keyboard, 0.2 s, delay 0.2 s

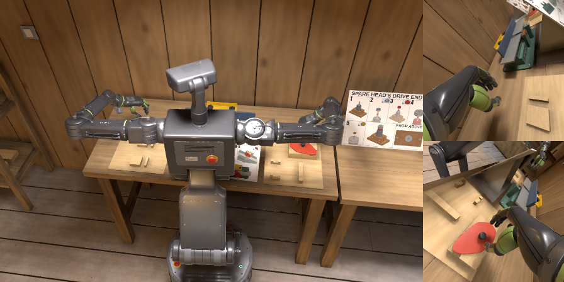R 428 1388 1360, 0 100 0, -100 0 -4, 47, tips 15 16 124, 23 77 125, 6 78 125, -10 40 66, -21 39 60. L -411 1333 1505, 23 97 12, -86 26 -43, 24, tips 15 -27 124, 21 -66 126, 5 -66 125, -13 -67 121, -27 -68 110. Base. Camera 1501, -2 72 70, 100 3 0

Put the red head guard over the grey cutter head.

R> d1 f15 s1 x10 thumb 0 5 0 index 0 -2 0 middle 0 -3 0 little 0 0 -1
